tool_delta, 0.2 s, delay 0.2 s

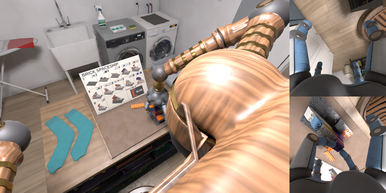R 75 697 514, 0 100 0, -87 0 -49, 25, tips 0 -22 163, 116 0 177, -1 23 163, -116 0 177. L -705 597 -107, 0 100 0, 65 0 76, 195, tips 0 110 179, 110 0 179, 0 -110 179, -110 0 179. Base. Head -50 48. Camera 1664, 0 75 66, 100 0 0

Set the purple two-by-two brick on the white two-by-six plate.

R500499500500500500503t500498500i501500500m500501500r500500500 L500500500500500500500 B500500500
